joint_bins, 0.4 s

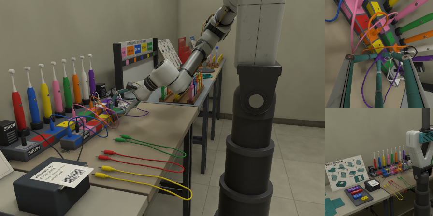R joints 42 65 -98 120 -20 -58 165, 530 -256 45, 78 -1 -63, 30 -87 39, 12, tips 0 -12 198, 13 7 199, -10 6 199. Torso joints 437. Base. Camera 45 644 391, 28 -91 -31, -96 -29 -1

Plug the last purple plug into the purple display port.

126 128 131 129 129 128 127 0 128 131 126 123 125 126 133 125 126 128 128 128 128
